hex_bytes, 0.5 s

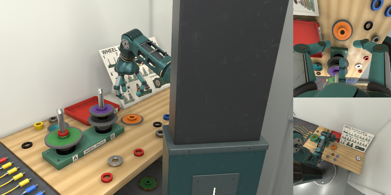R -81 408 940, 0 100 -1, 44 -1 -90, 65, tips 0 -41 148, 35 20 147, -35 20 148. Base. Camera 541, 0 41 91, 100 1 0

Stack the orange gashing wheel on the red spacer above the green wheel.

8B07AFBB280A80A82B90280080F7FF800800800800800800800800800
